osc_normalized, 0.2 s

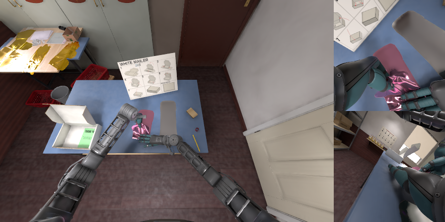R 377 112 730, 6 37 -93, 13 92 38, 30, tips 56 104 75, 27 143 98, 5 154 101, -18 145 98. L 477 189 832, -50 1 -87, -87 1 50, 0, tips 15 -39 125, 17 -52 126, 6 -45 64, -10 -42 57. Base. Head 0 64. Camera 222 0 1594, 44 0 -90, 0 -100 0

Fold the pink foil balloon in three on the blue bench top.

[0.000, 0.000, 0.000, 0.000, 0.000, 0.000, 0.45, 0.000, 0.000, 0.000, -0.002, 0.005, -0.008, -0.006, -0.004, 0.002, 0.000, 0.000, 0.000, 0.020, -0.002, -0.025, 0.000, 0.000, -0.014, 0.99, 0.000, 0.000, 0.000, 0.000, 0.000, 0.000, 0.000, 0.000, 0.000, 0.000, 0.000, 0.000, 0.000, 0.000, 0.000, 0.000, 0.000]
